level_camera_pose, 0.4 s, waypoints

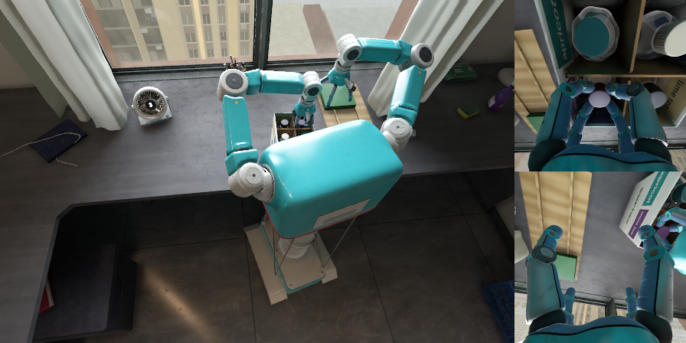R 344 853 866, 1 100 0, -91 1 40, 126, tips 0 -71 123, 71 0 123, 0 71 123, -71 0 123. L 225 950 791, 1 100 1, -67 1 -74, 27, tips 0 19 123, 20 0 123, 0 -22 123, -20 0 123. Base. Camera 1930, 3 87 50, 100 -4 0
R586713466501600500409501540126t500500500i500500500m500500500r500500500 L556738448501600501433501426027t500500500i500500500m500500500r500500500 B500500500

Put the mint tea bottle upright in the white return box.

Ri501500499 L556736448501600501433501426012t500498500i495500498m500504499r505500498
